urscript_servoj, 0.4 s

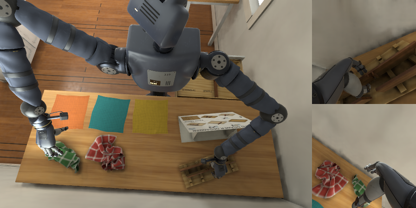R joints -2 142 -34 123 -24 5 155, 416 -448 497, 0 0 -100, 100 0 0, 96, tips 15 -12 123, 21 106 124, 4 106 125, -13 107 122, -28 104 102. L joints 74 58 -120 94 23 -43 103, 527 372 196, 0 0 -100, -94 -34 0, 34, tips 15 -22 124, 23 -72 125, 6 -72 126, -10 -40 66, -22 -39 60. Torso joints 879. Base. Camera 431 -12 1202, -30 -1 -95, -6 100 1
servoj([-0.0426, 2.4795, -0.5997, 2.1524, -0.4223, 0.0801, 2.7020]) # right
rq_move(0) # right
set_thumb([0.015, -0.012, 0.123]) # right
set_index([0.021, 0.106, 0.124]) # right
set_middle([0.004, 0.106, 0.125]) # right
set_ring([-0.013, 0.107, 0.122]) # right
set_little([-0.028, 0.104, 0.102]) # right
servoj([1.2974, 1.0128, -2.1002, 1.6479, 0.3932, -0.7570, 1.7896]) # left
rq_move(164) # left
set_thumb([0.015, -0.022, 0.124]) # left
set_index([0.023, -0.072, 0.125]) # left
set_middle([0.006, -0.072, 0.126]) # left
set_ring([-0.010, -0.040, 0.066]) # left
set_little([-0.022, -0.039, 0.060]) # left
set_torso([0.879])
set_base([0.000, 0.000, 0.0000])

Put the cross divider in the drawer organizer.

servoj([1.2802, 1.0044, -2.0952, 1.6339, 0.3787, -0.7513, 1.8025]) # left
rq_move(176) # left
set_thumb([0.015, -0.026, 0.125]) # left
set_index([0.023, -0.069, 0.126]) # left
set_middle([0.006, -0.067, 0.126]) # left
set_ring([-0.010, -0.041, 0.066]) # left
set_little([-0.021, -0.039, 0.060]) # left
set_base([0.000, 0.000, -0.0006])
